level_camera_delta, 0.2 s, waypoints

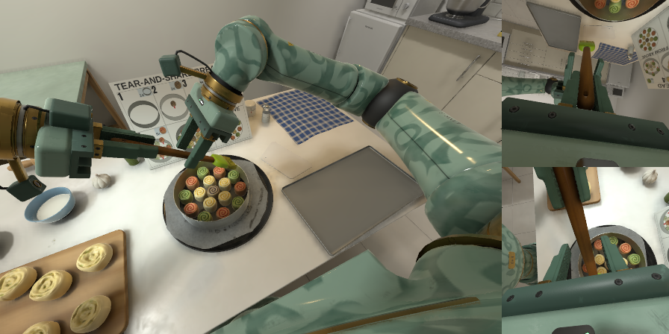R -126 269 252, -57 76 -31, -48 0 88, 48. L -175 224 224, 71 58 40, -48 -1 88, 19. Base. Head -23 51. Camera 548, 0 78 62, 100 0 0

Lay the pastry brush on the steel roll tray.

R499501499500500500500 L500500500500500500490 B500500500
